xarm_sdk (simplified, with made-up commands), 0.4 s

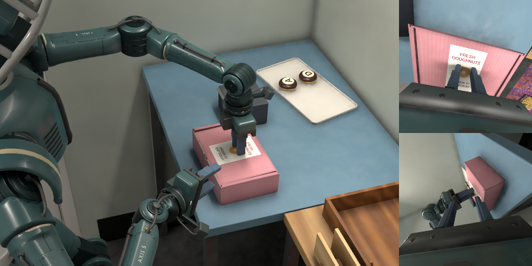R 456 -99 948, 78 59 -21, -25 -2 -97, 44. L 565 40 897, 3 1 -100, 6 -100 0, 23. Base. Camera 202 -1006 1877, 19 74 -65, 97 -25 -1
right.set_servo_cartesian([456.0, -98.9, 947.7, -102.4, 7.7, -54.9])
right.set_gripper_position(338)
left.set_servo_cartesian([565.0, 39.7, 896.6, -179.8, -1.5, 3.2])
left.set_gripper_position(180)
base.move(0.0, 0.0, 0.0)

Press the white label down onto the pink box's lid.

right.set_servo_cartesian([456.5, -98.7, 947.4, -102.4, 7.7, -54.9])
left.set_servo_cartesian([539.5, 37.6, 902.3, -179.7, -1.2, 3.2])
left.set_gripper_position(181)
base.move(0.3, 0.0, 0.0)
